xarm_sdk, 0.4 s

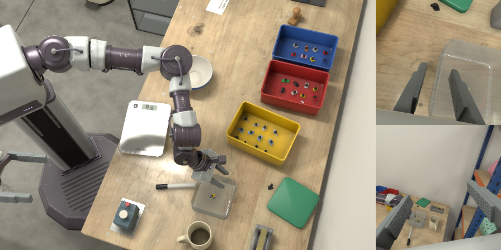R 482 66 1457, 51 86 -8, 82 -45 36, 104. L 541 527 916, 41 41 -81, 70 -71 -1, 40. Camera 947 311 2401, -40 12 -91, 44 89 -8
right.set_servo_cartesian([482.2, 65.6, 1457.0, 102.0, -68.5, 138.2])
right.set_gripper_position(850)
left.set_servo_cartesian([540.9, 526.9, 915.6, -179.5, -35.8, 44.1])
left.set_gripper_position(330)

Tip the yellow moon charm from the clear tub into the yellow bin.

right.set_servo_cartesian([482.1, 65.3, 1457.0, 101.7, -68.5, 138.4])
left.set_servo_cartesian([541.4, 527.7, 915.0, -179.6, -35.9, 44.2])
left.set_gripper_position(3)
